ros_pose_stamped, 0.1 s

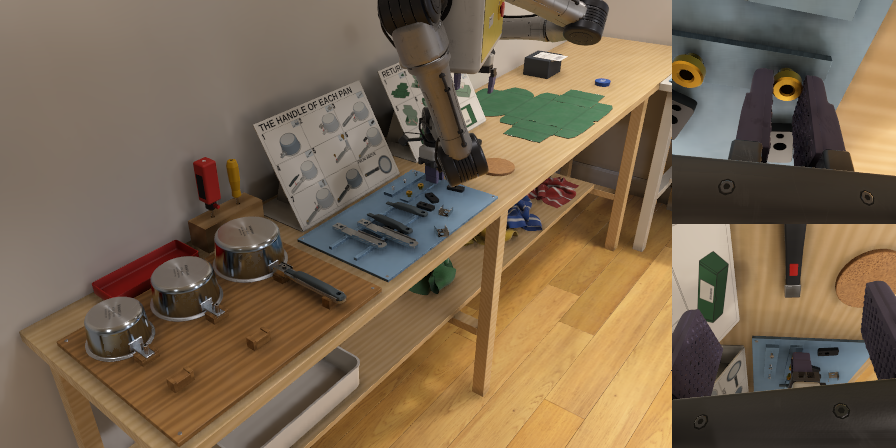R 29 -464 182, 1 14 -99, -100 6 0, 94. L 66 -143 22, 0 0 -100, -34 -94 0, 17. Base. Camera -321 1497 865, 34 -79 -51, -93 -37 -4
right_pose: {position: {x: 0.0288, y: -0.4644, z: 0.1823}, orientation: {x: -0.685, y: 0.725, z: 0.047, w: 0.051}}
right_gripper: {position: 0.0940}
left_pose: {position: {x: 0.0655, y: -0.1428, z: 0.0222}, orientation: {x: 0.985, y: -0.172, z: -0.002, w: 0.000}}
left_gripper: {position: 0.0169}
base: {forward: 0.0000, left: 0.0000, turn_left: 0.000}

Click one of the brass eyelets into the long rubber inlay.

left_pose: {position: {x: 0.0655, y: -0.1427, z: 0.0302}, orientation: {x: 0.985, y: -0.173, z: -0.001, w: 0.001}}
left_gripper: {position: 0.0000}
base: {forward: 0.0000, left: 0.0001, turn_left: 0.000}
